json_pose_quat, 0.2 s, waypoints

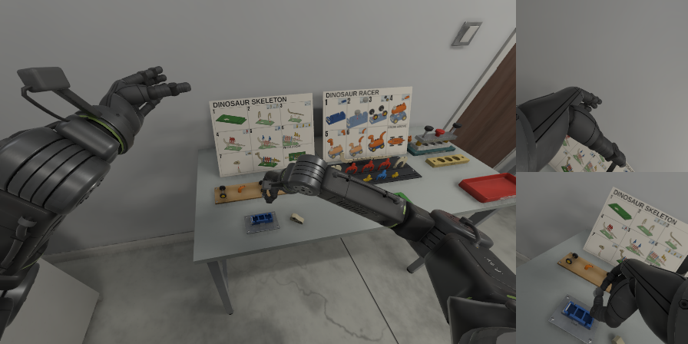R 506 -104 128, 0 30 -95, 100 0 0, 5, tips 15 26 90, 15 49 92, 6 37 56, -9 35 49, -18 34 45. L 492 68 468, 52 -85 11, -85 -52 2, 81, tips 13 10 103, 18 -89 104, 3 -89 105, -11 -90 102, -24 -88 86. Base. Camera 134 -10 577, 72 -14 -68, -18 -98 0
{"right": {"position": [0.506, -0.104, 0.128], "rotation": [0.108, -0.698, -0.700, -0.109], "gripper": 0.005, "thumb": [0.015, 0.026, 0.090], "index": [0.015, 0.049, 0.092], "middle": [0.006, 0.037, 0.056], "ring": [-0.009, 0.035, 0.049], "little": [-0.018, 0.034, 0.045]}, "left": {"position": [0.492, 0.068, 0.468], "rotation": [0.371, 0.584, -0.320, 0.647], "gripper": 0.081, "thumb": [0.013, 0.010, 0.103], "index": [0.018, -0.089, 0.104], "middle": [0.003, -0.089, 0.105], "ring": [-0.011, -0.090, 0.102], "little": [-0.024, -0.088, 0.086]}, "base": [0.000, 0.000, 0.000]}

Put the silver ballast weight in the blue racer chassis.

{"right": {"position": [0.507, -0.106, 0.127], "rotation": [0.110, -0.698, -0.699, -0.110], "gripper": 0.000, "thumb": [0.016, 0.029, 0.089], "index": [0.015, 0.046, 0.090], "middle": [0.006, 0.037, 0.055], "little": [-0.017, 0.034, 0.045]}, "left": {"position": [0.492, 0.065, 0.468], "rotation": [0.370, 0.585, -0.321, 0.646]}, "base": [-0.006, 0.010, 0.005]}
